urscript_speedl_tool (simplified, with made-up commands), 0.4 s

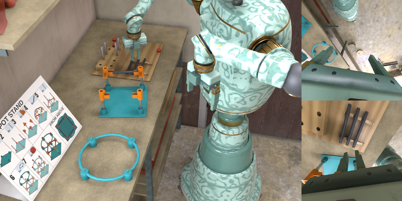R -114 1101 1584, -1 100 0, 95 1 32, 21. L 141 848 978, 0 100 0, 57 0 -82, 110. Base. Camera 1228, -2 66 75, 100 4 0

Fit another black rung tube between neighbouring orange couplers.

right: speedl(in_tool([0.053, 0.048, 0.027, -0.01, 0.00, 0.70]), a=5)
right: rq_move(206)
left: speedl(in_tool([0.000, 0.000, 0.000, 0.00, 0.00, 0.00]), a=5)
left: rq_move(0)
set_base([0.000, 0.000, 0.000])
